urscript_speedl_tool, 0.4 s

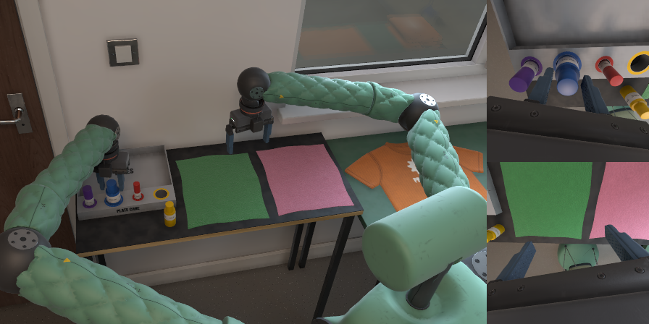R 79 971 1123, 0 100 0, 88 0 48, 110. L -314 1093 1043, 0 100 0, 100 0 -2, 45. Base. Camera 1188, 5 68 73, 100 -7 0

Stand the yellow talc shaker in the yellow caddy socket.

speedl(in_tool([0.000, 0.000, 0.000, 0.00, 0.00, 0.00]), a=5) # right
rq_move(0) # right
speedl(in_tool([-0.013, 0.041, -0.093, 0.00, 0.00, 0.00]), a=5) # left
rq_move(151) # left
set_base([0.000, 0.000, 0.000])
